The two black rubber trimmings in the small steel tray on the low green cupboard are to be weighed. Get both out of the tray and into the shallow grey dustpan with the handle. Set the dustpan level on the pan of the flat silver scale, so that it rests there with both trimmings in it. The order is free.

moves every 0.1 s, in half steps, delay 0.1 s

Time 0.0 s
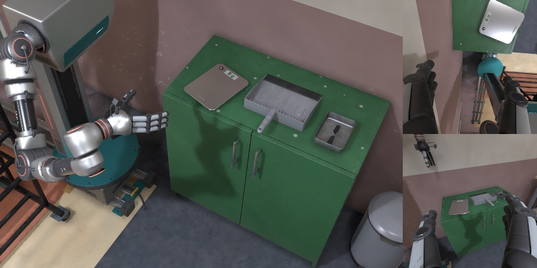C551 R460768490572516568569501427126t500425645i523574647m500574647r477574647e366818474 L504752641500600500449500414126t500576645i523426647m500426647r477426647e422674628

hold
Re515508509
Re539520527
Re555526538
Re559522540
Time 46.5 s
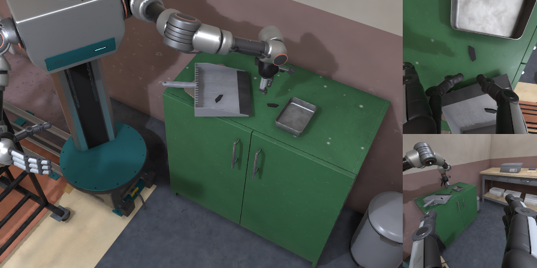C551 R391768453597516519519501402126t500425645i523574647m500574647r477574647e324825491 L565826565503600503463504407023t500521645i523399631m500480647r477397629e489741540

L525520484501468502500e519530504
L514514489500482500500e512514504
hold
L500500500500498500500
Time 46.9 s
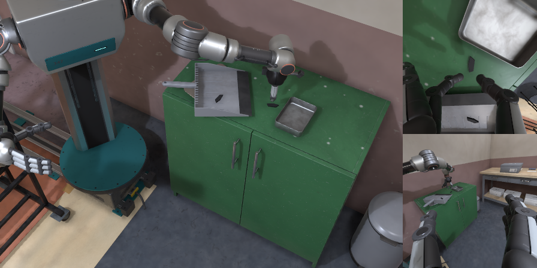C551 R391768453597516519519501402126t500425645i523574647m500574647r477574647e324825491 L569829562501600504483504402023t500521645i523399631m500480647r477397629e492745541

hold
L500500500
hold
L503512501497502499500
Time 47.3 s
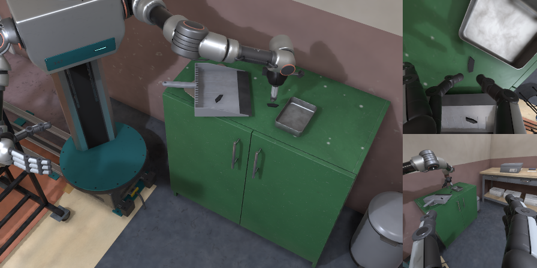C551 R391768453597516519519501402126t500425645i523574647m500574647r477574647e324825491 L569829562501600505483505402023t500521645i523399631m500480647r477397629e492746541

L507532500494504499500
L510542501496504500500
L508544502497504499500
L503538501497502499500
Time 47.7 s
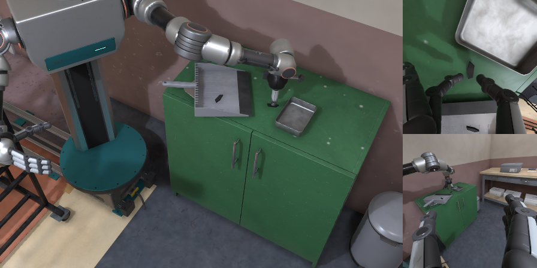C551 R391768453597516519519501402126t500425645i523574647m500574647r477574647e324825491 L571838562501600501480502402023t500521645i523399631m500480647r477397629e495750542

L500526500
L500514500
L500506500
hold
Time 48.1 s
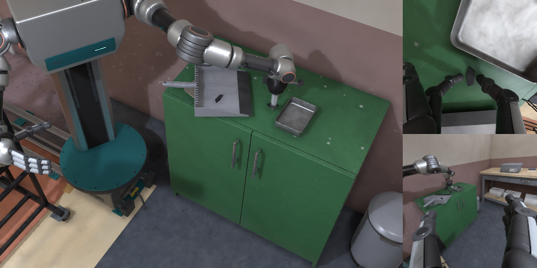C551 R391768453597516519519501402126t500425645i523574647m500574647r477574647e324825491 L571841562501600501480501402023t500521645i523399631m500480647r477397629e496752543

hold
Lt500496500i500498498m500504500
Lt500495500m500505500
Lm500505500
Lt500495500m500505500
Lt500495500m500505500
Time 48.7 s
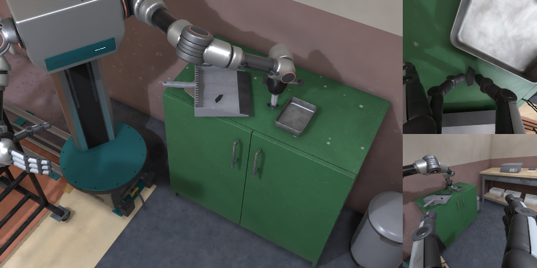C551 R391768453597516519519501402126t500425645i523574647m500574647r477574647e324825491 L571841562501600501480501402015t500518645i523400631m500485647r477397629e496752543

Lt500495500m500505500
Lt500499500m500502499
Lt500496498i500500499m500507497r500503503
Lt500495498i500503503m500508496r500506505
Lt500494498i500505504m500509497r500506505
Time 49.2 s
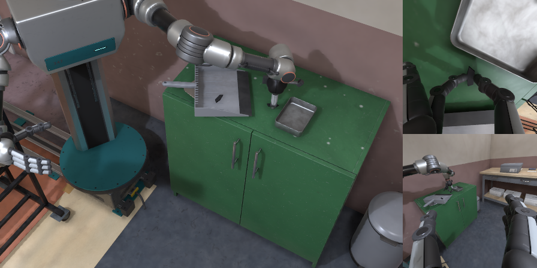C551 R391768453597516519519501402126t500425645i523574647m500574647r477574647e324825491 L571841562501600501480501402009t500515645i523402633m500488646r477400631e496752543

L500502500i500505504r500506505
Li500504503r500506505
Li500504503r500506505
L500500500r500504503
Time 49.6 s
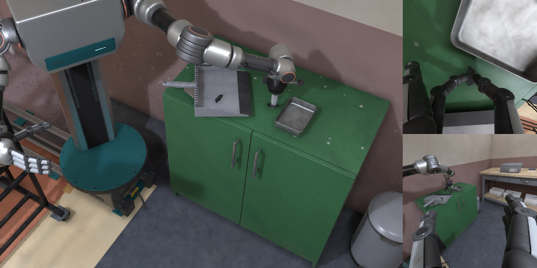C551 R391768453597516519519501402126t500425645i523574647m500574647r477574647e324825491 L571841562501600501480501402008t500515645i523407637m500489646r477406636e496752543

hold
L500498500
hold
L500500500t500496499m500506498
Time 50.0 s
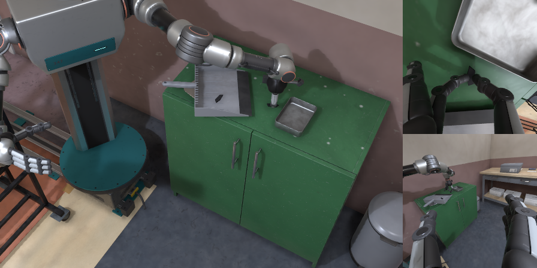C551 R391768453597516519519501402126t500425645i523574647m500574647r477574647e324825491 L571841562501600501480501402002t500512644i523409638m500492645r477409638e496752543

L501498497t500497499
hold
L500498500t500497499m500505498
hold
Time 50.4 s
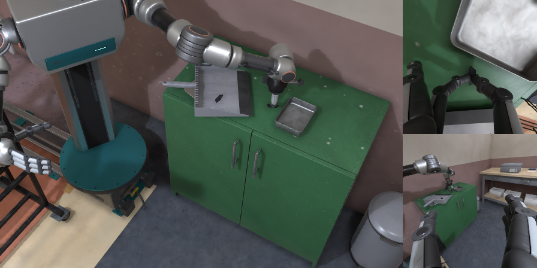C551 R391768453597516519519501402126t500425645i523574647m500574647r477574647e324825491 L571840562501600501480501402000t500511644i523409638m500494645r477409638e495752542

L500494500
L500484500
L500464500
L495446503499502498500
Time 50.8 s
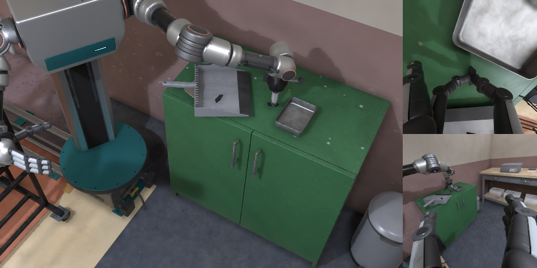C551 R391768453597516519519501402126t500425645i523574647m500574647r477574647e324825491 L571836562501600501480501402000t500511644i523409638m500494645r477409638e495750542

L482432512497508492500e470442493
L466434522495512484500
L450458530492516481500
L443480537492520477500
